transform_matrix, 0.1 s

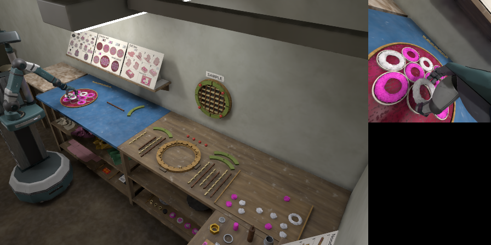R -1 527 61, 0 0 -100, -8 100 0, 66, tips 15 7 124, 24 88 126, 7 88 125. Base. Camera 2343 -434 1393, -54 60 -59, 75 66 -1
matrix: -0.997 -0.083 -0.002 -0.001 -0.083 0.997 -0.002 0.527 0.003 -0.002 -1.000 0.061; gripper: 0.066; thumb: 0.015 0.007 0.124; index: 0.024 0.088 0.126; middle: 0.007 0.088 0.125
base: 0.000 0.000 0.000

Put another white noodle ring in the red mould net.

matrix: -0.997 -0.082 -0.002 0.000 -0.082 0.997 -0.002 0.527 0.002 -0.002 -1.000 0.058; gripper: 0.052; thumb: 0.015 0.017 0.124; index: 0.024 0.085 0.126; middle: 0.006 0.083 0.124
